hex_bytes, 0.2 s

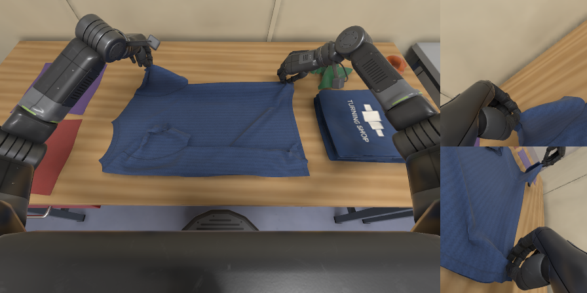R 248 498 537, 0 94 34, -99 -5 13, 0, tips 16 43 122, 20 59 125, 4 57 124, -12 54 122, -27 56 110. L -239 424 530, 0 98 18, 0 18 -98, 0, tips 16 -50 120, 21 -57 126, 4 -49 123, -12 -48 122, -28 -51 109. Base. Head 0 60. Camera 1374, 0 89 47, 100 0 0

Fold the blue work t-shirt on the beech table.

8A57EF73C8047E77FFFFF80080080080080080080080080080080080080080080080E86377181B800801FFF800800800800800800800800800800800800800800800800800800800800
